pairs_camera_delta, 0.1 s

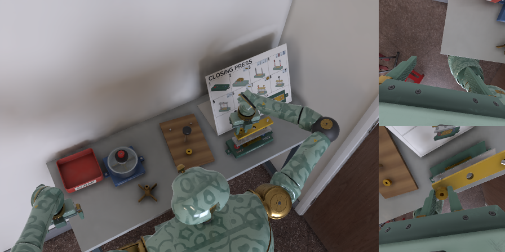R 216 18 1654, -3 53 85, 96 -22 17, 26. L -425 328 1346, -4 53 85, 91 -34 25, 110. Base. Camera 1559, 3 -53 -85

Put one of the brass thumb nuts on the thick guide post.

R: position x=+0 y=+3 z=+4 grip=-26 | L: position x=+0 y=+0 z=+0 | base forward=+0 left=+0 turn_left=+0.0
